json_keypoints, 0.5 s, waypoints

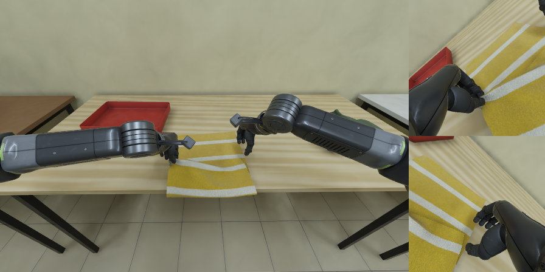R 590 -143 88, -1 5 -100, 99 14 0, 47, tips 15 16 125, 21 78 126, 4 79 126, -13 79 122, -27 81 109. L 550 104 72, 10 -6 -99, -99 8 -10, 0, tips 15 -36 126, 21 -52 126, 4 -51 127, -13 -47 122, -27 -49 110. Base. Head 0 29. Camera 173 0 469, 78 0 -62, 0 -100 0
{"right": {"points": [590.9, -148.8, 207.5, 556.7, -147.8, 87.6, 623.3, -138.4, 87.6], "thumb": [14.6, 16.1, 124.6], "index": [20.9, 78.1, 125.8], "middle": [3.8, 78.6, 125.6], "ring": [-12.8, 78.6, 121.6], "little": [-27.4, 80.7, 109.5]}, "left": {"points": [538.4, 110.9, 190.8, 540.1, 104.7, 70.5, 559.9, 103.2, 72.6], "thumb": [15.2, -36.1, 125.9], "index": [21.0, -51.6, 126.0], "middle": [4.0, -50.6, 127.2], "ring": [-12.7, -47.0, 122.0], "little": [-27.1, -48.8, 109.5]}, "base": [0.0, 0.0, 0.000], "head": [-0.001, 0.500]}

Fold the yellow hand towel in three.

{"right": {"points": [590.9, -148.8, 207.2, 555.8, -147.8, 87.6, 622.7, -138.4, 87.1], "thumb": [14.8, 16.1, 124.6], "index": [20.9, 78.0, 125.8], "middle": [3.9, 78.3, 125.6], "ring": [-12.7, 78.5, 121.6], "little": [-27.9, 80.5, 109.4]}, "left": {"points": [535.5, 112.8, 172.6, 563.0, 104.7, 55.6, 582.0, 103.4, 61.9], "thumb": [15.9, -54.2, 120.1], "index": [20.1, -42.8, 123.1], "middle": [4.6, -43.9, 123.9], "ring": [-12.7, -46.9, 122.0], "little": [-27.0, -48.7, 109.5]}, "base": [-0.1, 0.0, 0.000], "head": [-0.002, 0.498]}
